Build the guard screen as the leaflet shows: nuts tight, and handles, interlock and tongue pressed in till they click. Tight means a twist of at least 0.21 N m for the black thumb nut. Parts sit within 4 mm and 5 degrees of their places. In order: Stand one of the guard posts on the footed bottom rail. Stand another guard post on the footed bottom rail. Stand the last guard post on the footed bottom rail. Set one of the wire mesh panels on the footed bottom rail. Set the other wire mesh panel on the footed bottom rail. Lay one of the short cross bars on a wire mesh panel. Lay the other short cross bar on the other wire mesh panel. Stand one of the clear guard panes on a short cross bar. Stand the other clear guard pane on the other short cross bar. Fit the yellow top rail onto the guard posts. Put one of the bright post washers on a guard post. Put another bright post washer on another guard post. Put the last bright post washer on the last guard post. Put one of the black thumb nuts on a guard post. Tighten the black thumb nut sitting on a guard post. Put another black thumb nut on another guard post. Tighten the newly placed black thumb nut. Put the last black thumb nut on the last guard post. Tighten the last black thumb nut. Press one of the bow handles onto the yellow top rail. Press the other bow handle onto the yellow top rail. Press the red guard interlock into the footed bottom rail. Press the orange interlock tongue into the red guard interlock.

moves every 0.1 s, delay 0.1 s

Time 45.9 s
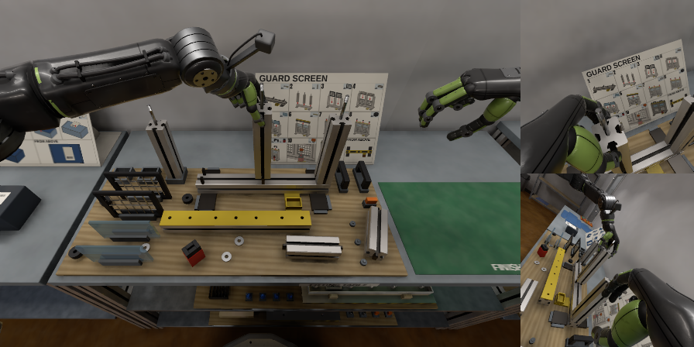C549 R585570341468594511412466533046t515516624i523577625m506577625r490540566l479539559e628560262 L500583367542591498498499400037t515480624i524427625m506427625r490457556l478459551e411542306 E500549

L500497498
hold
L500498499
L500498499
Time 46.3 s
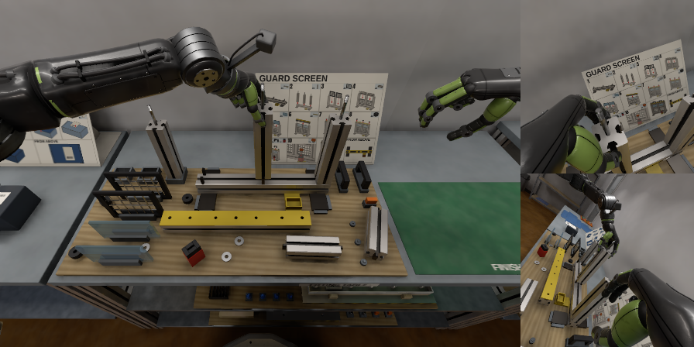C549 R585570341468594511412466533046t515516624i523577625m506577625r490540566l479539559e628560262 L500583367542591498498499400037t515480624i524427625m506427625r490457556l478459551e411542306 E500549

L500498499
L499497500
L498497500
hold
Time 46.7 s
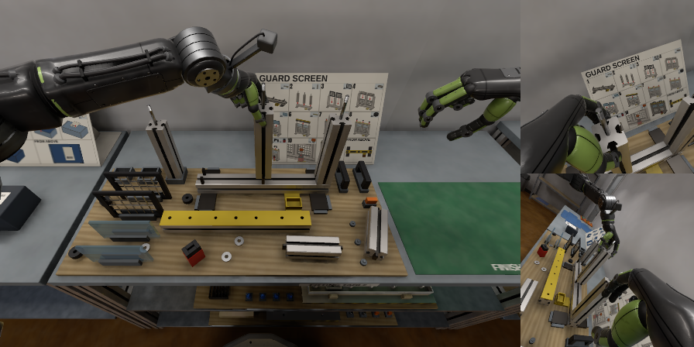C549 R585570341468594511412466533046t515516624i523577625m506577625r490540566l479539559e628560262 L500583368542591498498499400037t515480624i524427625m505427625r490457556l478459551e412542306 E500549

L497498499
L497500498
L498502498
L499501498
